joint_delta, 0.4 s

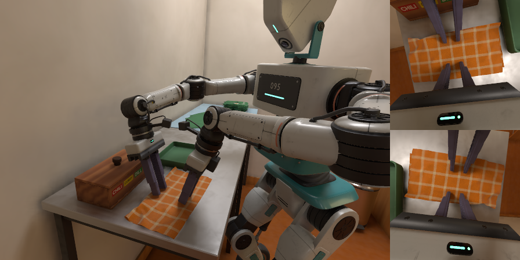R joints 86 0 -94 42 -72 87 -100, 532 17 16, -23 19 -95, 63 78 0, 29. L joints 86 37 -96 113 -107 70 40, 460 74 16, 24 -20 -95, -63 -78 0, 29. Torso joints 290. Base. Camera 611 590 396, -30 -90 -31, -95 30 4

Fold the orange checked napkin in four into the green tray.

R497498500493501500496495 L498501498500498499499494 B500500500
